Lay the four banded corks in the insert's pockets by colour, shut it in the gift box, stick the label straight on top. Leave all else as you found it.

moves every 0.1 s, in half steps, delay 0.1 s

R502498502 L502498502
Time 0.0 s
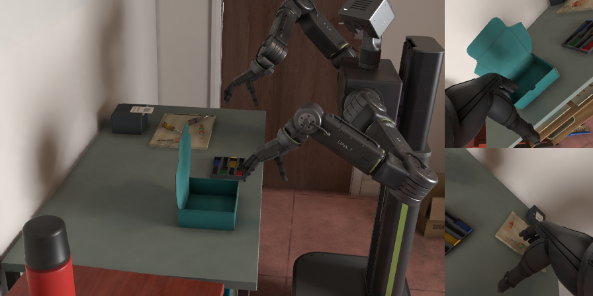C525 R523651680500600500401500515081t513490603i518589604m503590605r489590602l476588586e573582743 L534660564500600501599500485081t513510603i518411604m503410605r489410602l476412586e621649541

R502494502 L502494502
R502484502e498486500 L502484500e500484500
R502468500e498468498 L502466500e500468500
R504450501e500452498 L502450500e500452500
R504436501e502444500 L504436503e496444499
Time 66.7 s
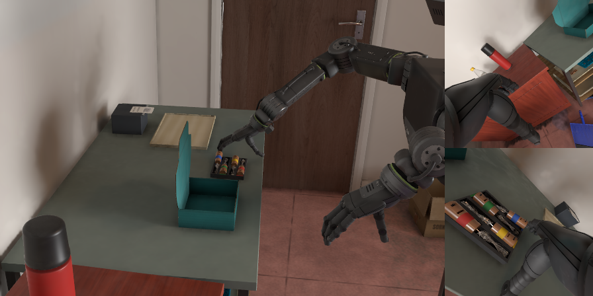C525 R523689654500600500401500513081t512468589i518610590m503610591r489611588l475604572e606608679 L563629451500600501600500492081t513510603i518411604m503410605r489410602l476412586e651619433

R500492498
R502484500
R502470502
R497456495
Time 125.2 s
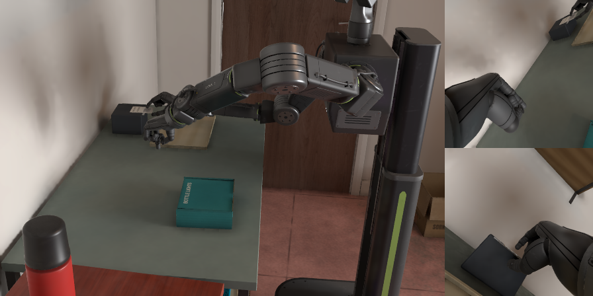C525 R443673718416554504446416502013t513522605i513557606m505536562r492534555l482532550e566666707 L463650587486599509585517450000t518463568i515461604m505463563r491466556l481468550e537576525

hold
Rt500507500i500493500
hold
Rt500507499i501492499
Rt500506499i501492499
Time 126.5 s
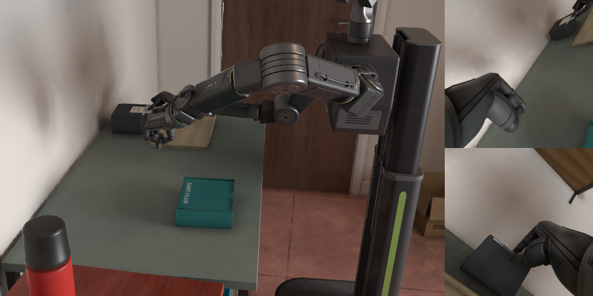C525 R443673718416554504446416503000t513532604i514544606m505537560r492534553l482533548e566666707 L463650586485599509585517450000t518463568i515461604m505463563r491466556l481468550e537576525

R502502500t501509497m500500497r500500498l500500498
Rr500500498l500500498
Rm500500497r500500498l500500498
Rr500500498
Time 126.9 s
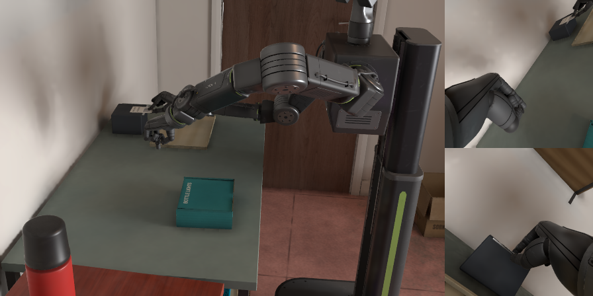C525 R443673718416554504446416503000t513532604i514543605m505537557r492534551l482533546e565666707 L463650586486599509585517450000t518463568i515461604m505463563r491466556l481468550e537576525

R504500501
R512494500m500501498r500501498l500501499
R520484500
R529474499
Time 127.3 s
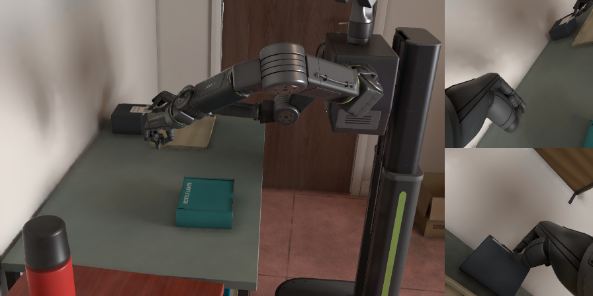C525 R443673718416554504446416503000t513533604i514543605m505537554r492534549l482533544e566666708 L462650586486599509585517450000t518463568i515461604m505463563r491466556l481468550e537576525

R537460498
R541434499i501494497m500500499r499501499l500501499
R531414497e524444594
R523400498e513426598
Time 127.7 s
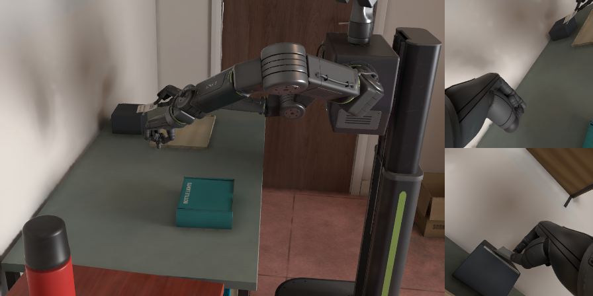C525 R448665718416554505446416503000t513533604i514541605m505538553r492535548l482534543e571664716 L463649587485598509585517450000t518463568i515461604m505463563r491466556l481468550e537576524

R519400497e506420590
R518414499e504430570
R516432499e501446549
R511456498e499466528
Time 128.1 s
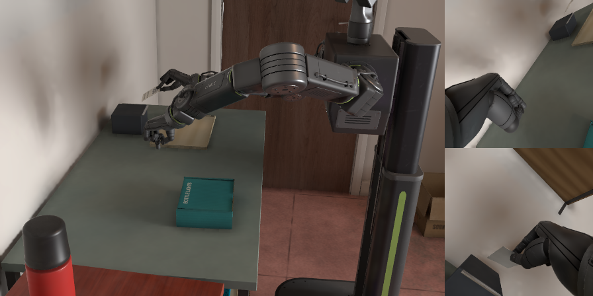C525 R451650718416554504446416503000t513533604i514541605m506538552r491535548l482535543e573652730 L463650587486599509585517450000t518463568i515461604m505463563r491466556l481468550e537576525

R506478499e498482514
hold
R502496500
hold
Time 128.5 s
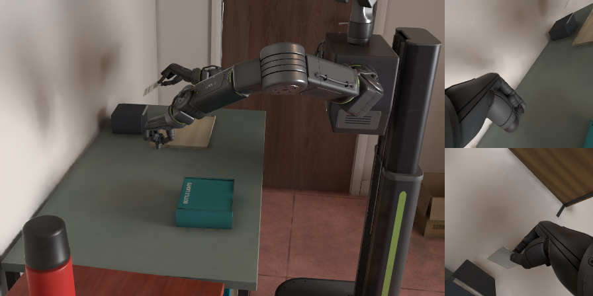C525 R452647718416555504445416503000t513533604i514541605m505538552r491535548l482535543e574648734 L463650587486599509585517450000t518463568i515461604m505463563r491466556l481468550e537576525

hold
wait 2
B496505500
B490512500
Rt502509497i501496498r500501499 B483521499
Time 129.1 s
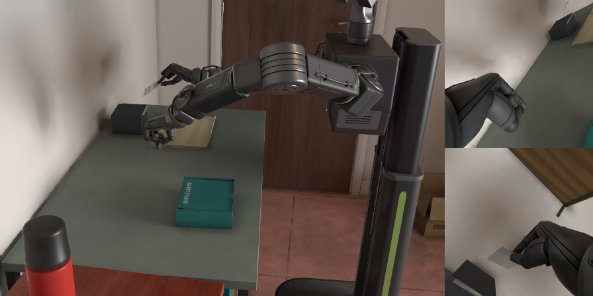C525 R452647718416555504445416503000t513533604i514541605m506538552r491535548l482535543e574648734 L463650586486599509585517450000t518463568i515461604m505463563r491466556l481468550e537576524

B477529499
B471537499
B466542499
B462547499
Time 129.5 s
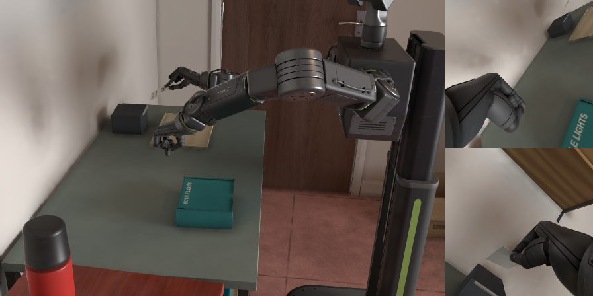C525 R461646705416555504446416503000t513533604i515541605m506538552r491536547l482535543e583648721 L471650574486599509585517449000t518463568i515461604m505463563r491466556l481468550e546576511

B460550498
B459551498
B459551499
B460549499
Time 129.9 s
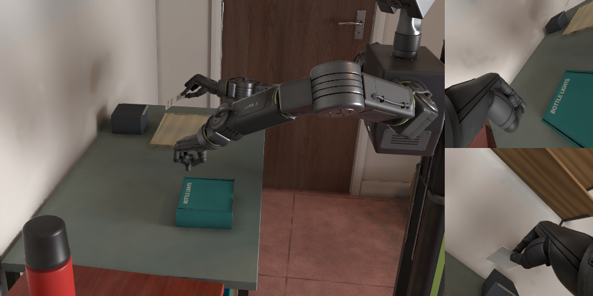C525 R476646683416554505446416503000t513533604i515541605m505538552r491536547l482535543e599648698 L486650551486599509584517449000t518463568i515461604m505463563r491466556l481468550e560576489

B463546498
B467541499
B472535499
B478528499
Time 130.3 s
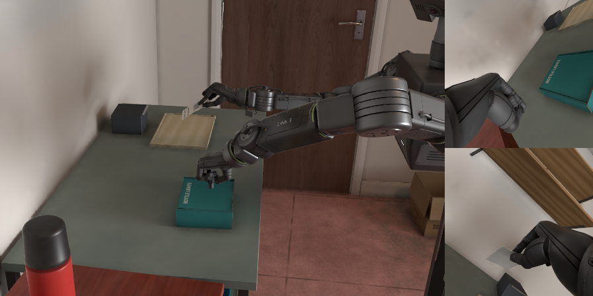C525 R491646661416554505446416503000t513533604i515541605m506538552r491536547l482535543e613648677 L501650530486598510584517449000t518463568i515461604m505463563r491466556l481468550e574576468

B484520499
B491511500
hold
hold
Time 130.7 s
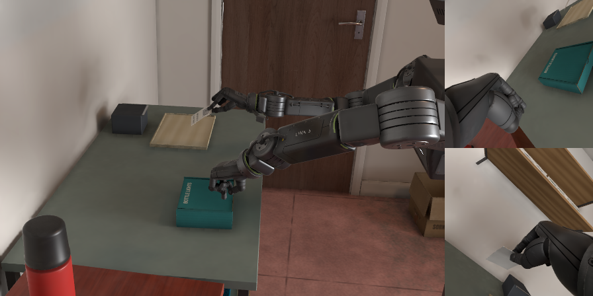C525 R498646651416554505446416503000t513533604i515541605m505538552r491536547l482535543e619648667 L507650520486598510584517449000t518463568i515461604m505463563r491466556l481468550e580576458

hold
hold
hold
Rt503509496i500497498
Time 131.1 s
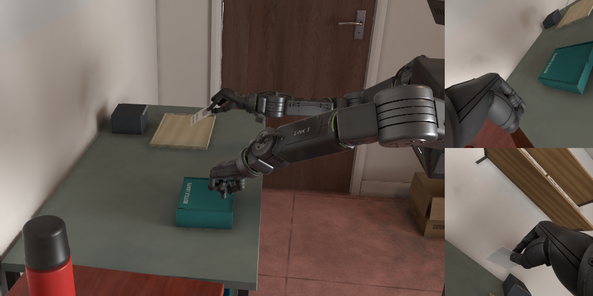C525 R497647652416555505445416503000t513533604i515541605m505538552r491536547l482535543e620648667 L506650521486599509584517449000t518463568i515461604m505463563r491466556l481468550e580576458

hold
hold
hold
hold
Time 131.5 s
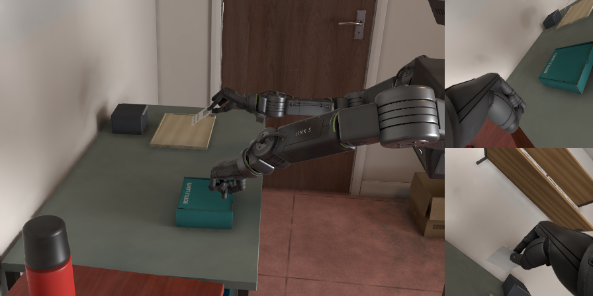C525 R497646652416555505446416503000t513533604i514541605m505538552r491536547l482535543e620648667 L507650521486599509584517449000t518463568i515461604m505463563r491466556l481468550e580576458

R507500481 L500502510500504500500
R513502460500500502500 L496504520502508502500e486512510
R519506428499500504500 L492508531502512502500e479520513
R525508403501500506500 L489510537502514502500e475530514
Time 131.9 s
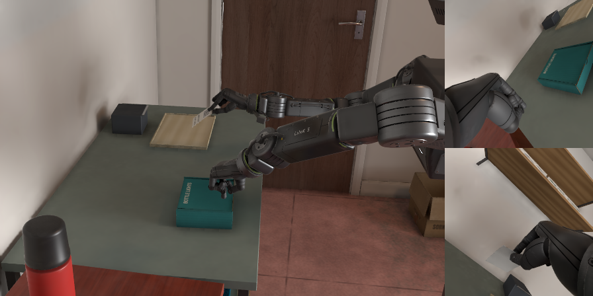C525 R498647650416554505446416503000t514533604i514541605m506538552r491536547l482535543e620649666 L506650522486598510583517447000t518463568i515461604m505463563r491466556l481468550e579576459

R530510377501500506500 L488514545502516502500e470532521
R535512362501500508500 L486516554504520503500e464534530
R538512354501500508500 L483518562503522505500e464538532
R539512350501500508500 L480518568505524505500e462550532
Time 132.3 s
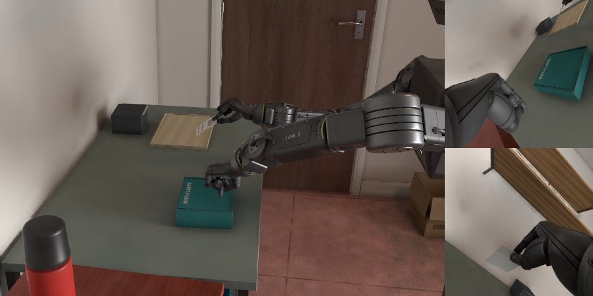C525 R502648632415552505448414503000t514533604i514541605m506538552r491536547l482535543e620656659 L504652529486598512578518440000t518463568i515461604m505463563r491466556l481468550e575580461

R539512349501498508500 L479520571505526505500e462564530
R539510349501498508500 L479520573505528505500e464570532
R539512349501498508500 L481520570505526505500
R537514352499500508500e494546399 L482520566505524505500
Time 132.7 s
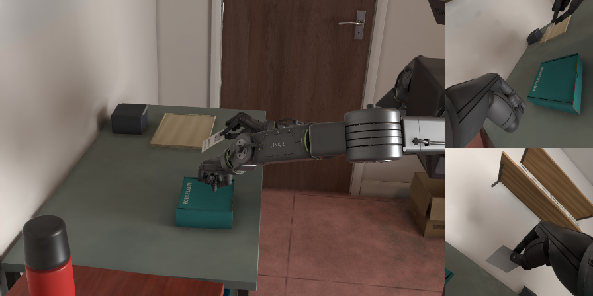C525 R508651608412548505452412502000t514533604i514541605m505538552r491536547l482535543e619666646 L500656540486598516568521430000t518463568i515461604m505463563r491466556l481468550e569589466

R529520361501500508500 L485516560503522505500
R516528375501500508500 L486516556503520505500
R497540404501498508500 L488512547504516503500
R480550431 L491510539504514503500
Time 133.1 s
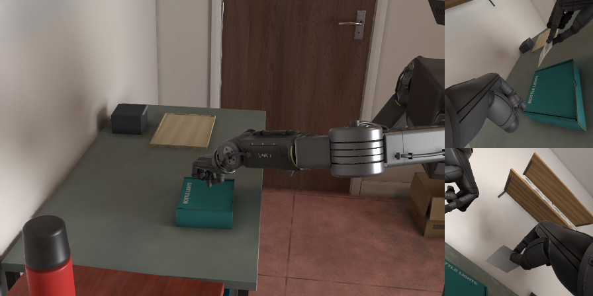C525 R512654585410544506456410502000t514533604i514541605m506538552r491536547l482535543e618673630 L497659551486597519558524422000t518463568i515461604m505463563r491466556l481468550e565598472

R470550462499498506500 L492508531504512503500
R471540481 L495506528502510502500
R481526495
hold
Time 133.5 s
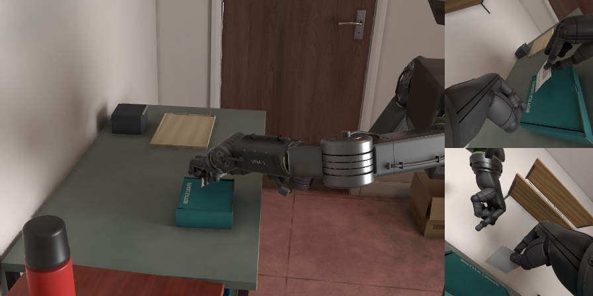C525 R508661576409541505459409502000t514533604i514541605m506538552r491536547l482535543e616674621 L496661556487597522552525418000t518463568i515461604m505463563r491466556l481468550e563605476

L503500505
hold
hold
hold
hold
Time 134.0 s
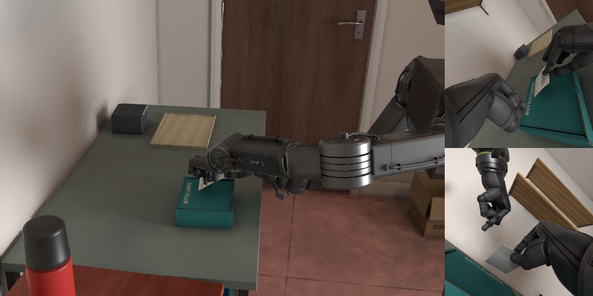C525 R507663576409541505459409502000t514533604i514541605m506538552r491536547l482535543e616674621 L495661558487597522551526418000t518463568i515461604m505463563r491466556l481468550e563606477

hold
R502498502
L502498502
hold
R502498502
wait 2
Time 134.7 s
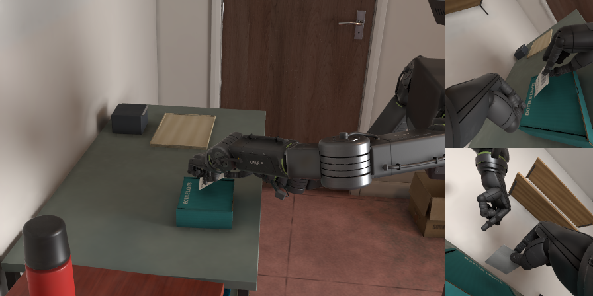C525 R507663576409541505459409502000t514533604i514541605m506538552r491536547l482535543e615674621 L495661558487597522551526418000t518463568i515461604m505463563r491466556l481468550e563606477

R494506497496502501500t502510497 L498502512
R487512492492506501500 L492510523
R484520489488508500500 L487518538
R484522487486508500500 L483526550
R492524490 L484532556
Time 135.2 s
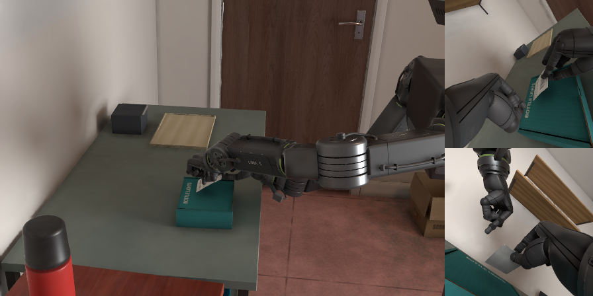C525 R505665575409541505460409507000t513534604i514542605m506538552r491536547l482535543e614674618 L494662561487597522551526418000t518463568i515461604m505463563r491466556l481468550e561607480

R501526494494502501500 L486538556
R509528497 L491540553
R512528500 L496540546
R514526500 L502534537
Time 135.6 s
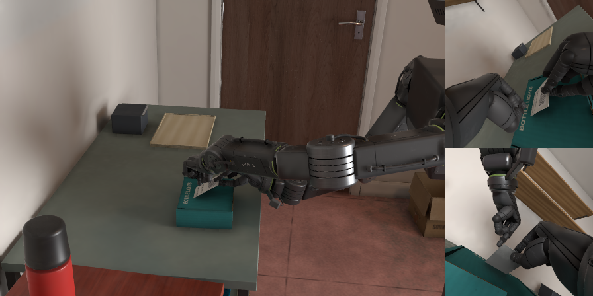C525 R504669574409541506460409512000t513534604i514542605m505538552r491536547l482535543e614674615 L491668569487597522551526418000t518463568i515461604m505463563r491466556l481468550e559612490

R514524500 L503526527
L503516517
Le500502514
R504502501
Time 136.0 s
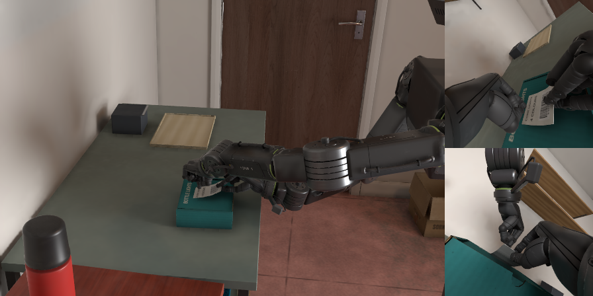C525 R506673574409541505460409512000t513534604i514542605m506538552r491536547l482535543e615675616 L491673574487597522551526418000t518463568i515461604m505463563r491466556l481468550e559616495

hold
hold
hold
L504504499
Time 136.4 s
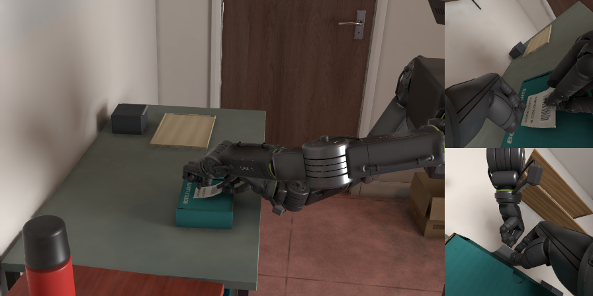C525 R506674574409541505460409512000t513534604i514542605m506538552r491536547l482535543e615674616 L491674575487597522551526418000t518463568i515461604m505463563r491466556l481468550e559616496

L504512499500498502500
L502522498
L502526498
L502526498
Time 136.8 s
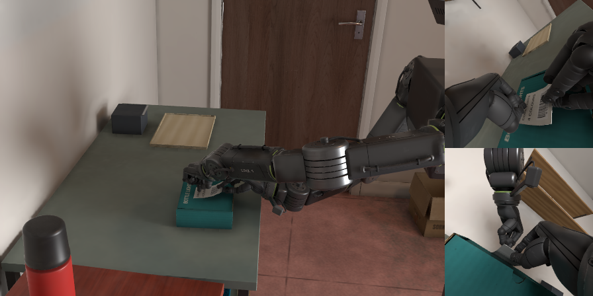C525 R506674574409541505460409512000t513534604i514542605m506538552r491536547l482535543e615674616 L491676575486597522551526418000t518463568i515461604m505463563r491466556l481468550e559616496

Rt501508497i501495498 L504522499
L504520499
L502518498
L502514500i500498501
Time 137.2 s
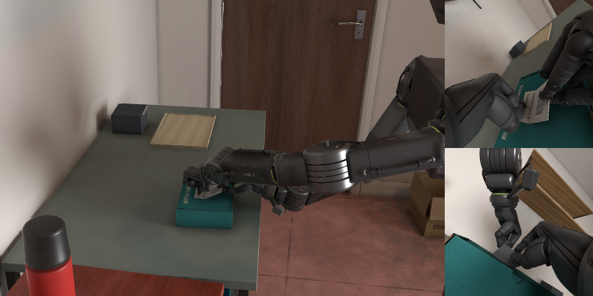C525 R506674574409541506460409512000t513533604i514542605m505538552r491536547l482535543e615674616 L491677574485596523551527419000t518463568i515461604m505463563r491466556l481468550e559619497

hold
Li500497501
Li499497501
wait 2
Rt501505498i500498499 Li499496501
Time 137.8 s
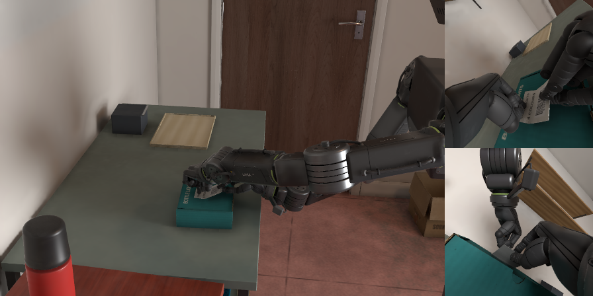C525 R506674574409541506460409512000t513533604i514542605m506538552r491536547l482535543e615674616 L491677574485596523551527419000t518463568i515461604m505463563r491466556l481468550e559619497

Rt499500500i500501500
Rt500499500
Rt500499500i500502501 Li499497501
Rt500498500i499503501
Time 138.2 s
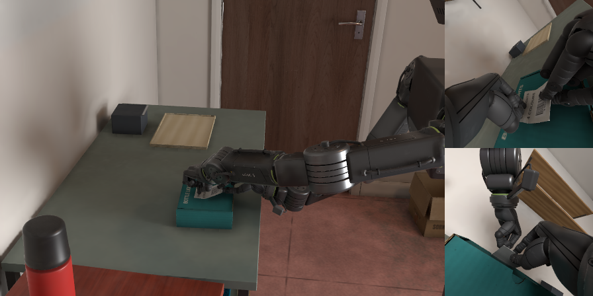C525 R506673574409541505460409512000t513531604i514541605m506538552r491536547l482535543e615674616 L491677574485596522551527419000t518464568i515462604m505463563r491466556l481468550e559619497

Rt500498499i499505501 Li499496501
Rt500492500i498512501m500499504r500499503l500500501 Li499495501
Rt500491500i499509500m500500505l500498505
Rt500491500m500500506r500498506l500499503
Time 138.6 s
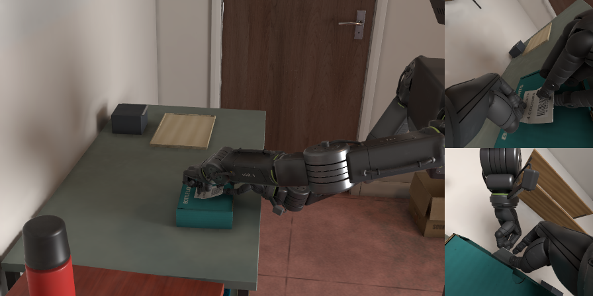C525 R506673574409541506460409512004t512526604i513547607m506537555r491535548l482535544e615674616 L491677574485596522551527419000t518464568i515462604m505463563r491466556l481468550e559619497

Rt501494500m500500505 Li499494502
Rm500499504r500500503l500500501
Rr500500502
Rm500500502r500500502 Li499494502
R502502500t501499501l501500501
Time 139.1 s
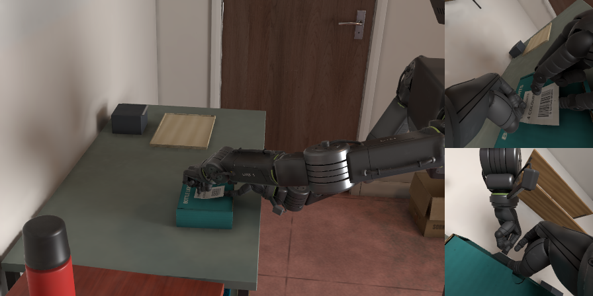C525 R506673574409541506460409512012t512519604i513552606m506536561r492534554l481533547e615674616 L491677574485596522551527419000t518463568i515461604m505463563r491466556l481468550e559619497

Rt501500501l501500501
R504502501l500500501 Li499494502
R504500501t501500500l500500501
R504500499l500500501 Li499493502
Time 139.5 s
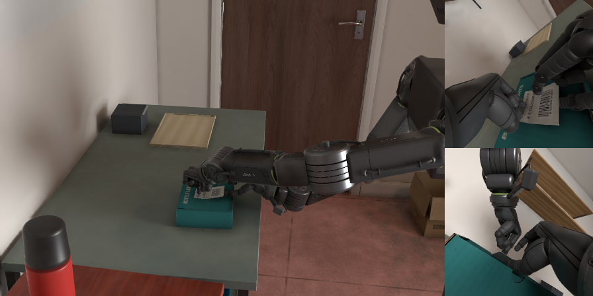C525 R506674574409541505460409512011t513521605i513553606m506537562r492534555l482533548e615674616 L491677574485596522551527419000t518463568i515461604m505463563r491466556l481468550e559619497

R506500499
Rt501500500l500500501
Rt500501500
Rt499503500
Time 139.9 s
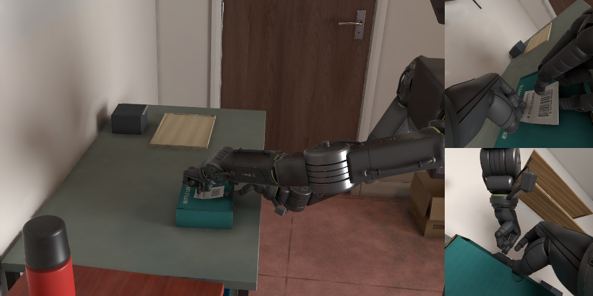C525 R507674574409541505460409512011t513521605i513553606m506537562r492534555l482533549e616675616 L491677574485596522551527419000t518463568i514460605m505463563r491466556l481468550e559619497

Rt499504500
Rt499504500
Rt500503500
Rt500502500
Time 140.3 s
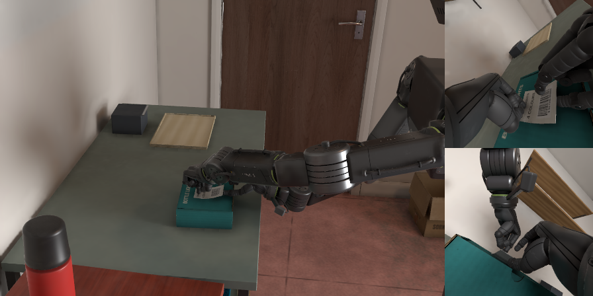C525 R507674574409541505460409512007t512525605i513553606m506537562r492534555l482533550e616675616 L491677574485596522551527419000t518463568i514460605m505463563r491466556l481468550e559619497

R498500502
hold
R498502502 Li498494501
R498502502
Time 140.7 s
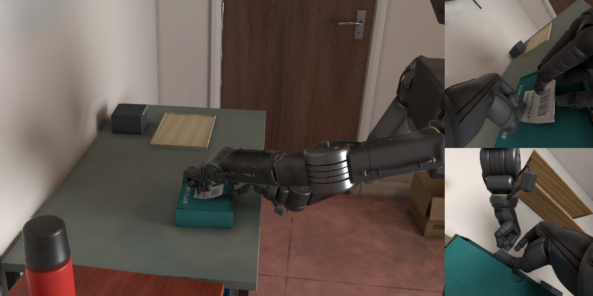C525 R507674574409541506460409512006t513526605i513553606m506537562r492534555l482533550e616675616 L491677574485596522551527419000t518463568i514460605m505463563r491466556l481468550e559619497

hold
R500500502 Li498493502
hold
hold
R502500502 L504516503498502498500
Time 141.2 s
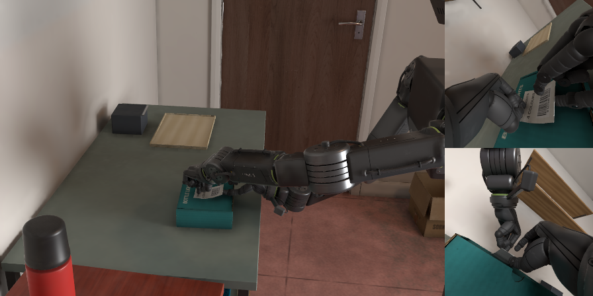C525 R507674574409541506460409512006t513526605i513553606m506537562r492534555l482533550e616675616 L491677574485596522551527419000t518463568i514460605m505463563r491466556l481468550e559619497

R506500501 L505518505
R510500502
R514500500 L505516505498502498500
R518500501 L505508505
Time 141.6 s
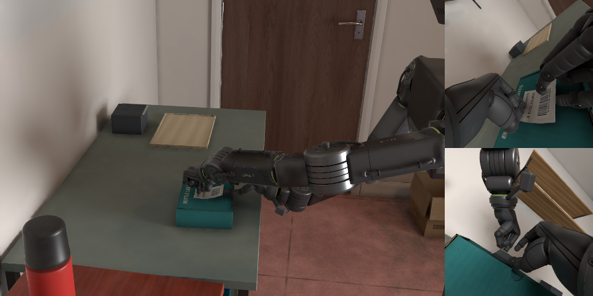C525 R508674574409541506460409512006t513526605i513553606m506537562r492534555l482533550e616675616 L491677574486596523551527418000t518463568i514459605m505463563r491466556l481468550e559619497

R524500500 L507500505
R534494502 L517498505i499495501
R544486504 L528498503
R550476517 L528508501i499498500
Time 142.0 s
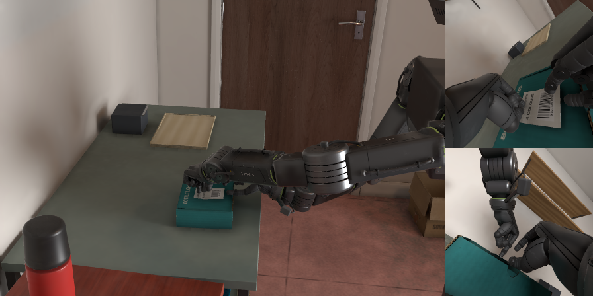C525 R512673574409541505460409512006t513526605i513553606m506537562r492534555l482533550e619676617 L492677575487597522551526418000t518463568i514456606m505463563r491466556l481468550e559618496

R555470536502498500500e540506548 L522516500
R558464563504498501500 L514518500i500502500
R562458584508496501500 L510516502i500504499
R564454597508496501500 L508506503i501508498
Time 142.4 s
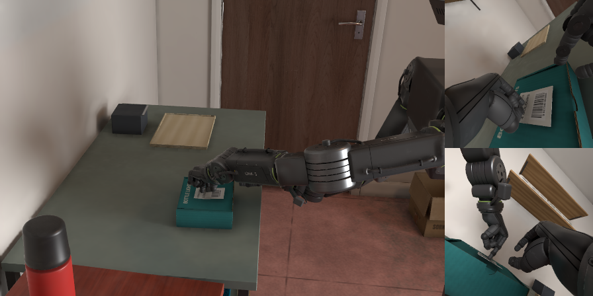C525 R521668580409541505460409510006t513526605i513553606m506537562r492534555l482533550e626677623 L494677574486596523551527418000t518463568i513452607m505463563r491466556l481468550e559617494

R565452601508496501500 L509498504i501507498
R561456592508496501500 L520496502i501508498
R555460579e547466588 L529498499i501507498
R544468561506498501500e536468571 L527506497i501506498
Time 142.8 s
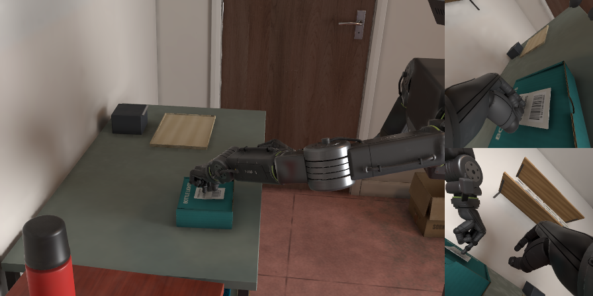C525 R531662596409541505459409505006t513526605i513553606m506537562r492534555l482533550e637674639 L496677575487597522551526418000t518463568i514457606m505463563r491466556l481468550e559616494

R531476544 L519516497i500503499
R517486527 L513518498i500503499
R508494514502500500500 L508516499
L508506501
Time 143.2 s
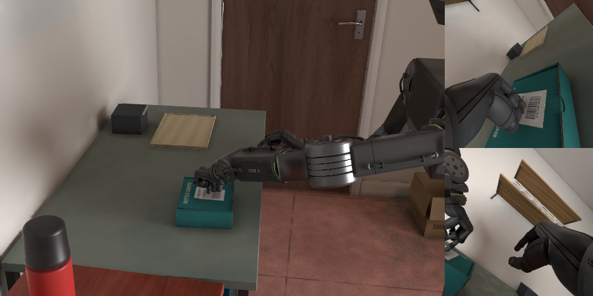C525 R536658603409541505459409503006t513526605i513553606m506537562r492534555l482533550e642670649 L498677574486596523551527418000t518463568i514457605m505463563r491466556l481468550e559614492

L510498502i501505498e497484504
L520494502i501506498e496472501
R502498500 L528496501
L527506499i501505498
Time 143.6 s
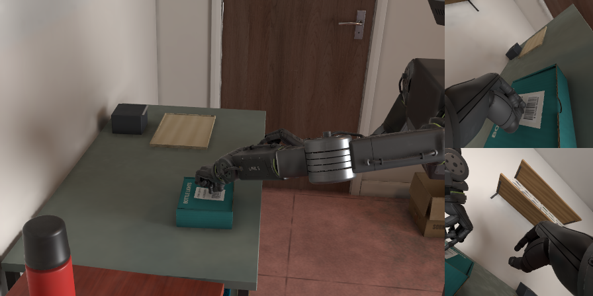C525 R535658603409541505459409503006t513526605i513553606m506537562r492534555l482533550e642670650 L500677575487597522551526418000t518463568i515461604m505463563r491466556l481468550e559612492

L519514497i499500500
L513516498i500499500
L508514499
L508506501i500499500
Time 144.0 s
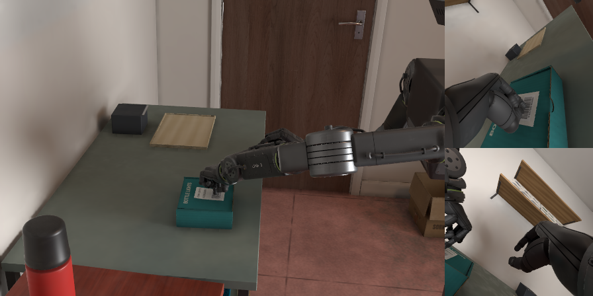C525 R536658603409541505460409503006t513526605i513553606m506537562r492534555l482533550e642670650 L502677574486596523551527418000t518463568i515461604m505463563r491466556l481468550e559608492

L510496502
L518494501
Re498498500 L528496501e496442524
L527504499e497444530
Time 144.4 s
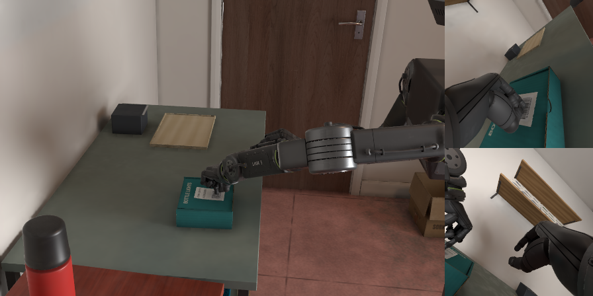C525 R535658603409541505459409503006t513526605i513553606m506537562r492534555l482533550e642670650 L503677574487597522551526418000t518463568i515460604m505463563r491466556l481468550e559607492

L521514498i500502500
L513514498i500501500
hold
L506514499i500501500
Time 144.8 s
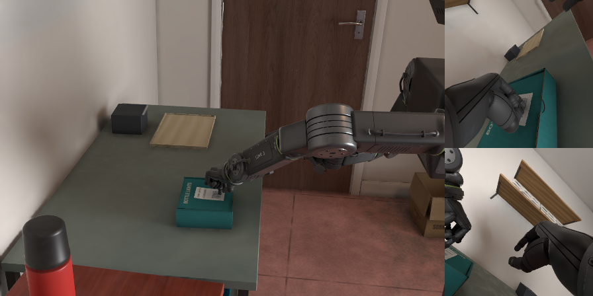C525 R536658603409541505460409503006t513526605i513553606m506537562r492534555l482533550e642669650 L506677574486596523551527418000t518463568i514459605m505463563r491466556l481468550e558599496

hold
hold
Rt500495500i500505500 L504492501
Rt500489500i500510500 L505472497e502494478
Rt500485500i500515500e498500500 L500450480498496500500e508492455
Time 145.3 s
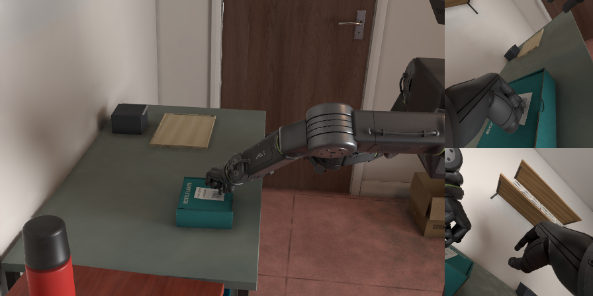C525 R536658603409541505459409503010t513524605i513555606m506537562r492534555l482533550e642669650 L506677574487597522551526418000t518463568i514459605m505463563r491466556l481468550e558598496

Rt500483500i500517500 L494436454498492500500e512494431
Rt500482500i500517500 L488432417496484499500e522506400
Rt500487500i500513500 L484436387496478497500e532498390
L477436368496474497500
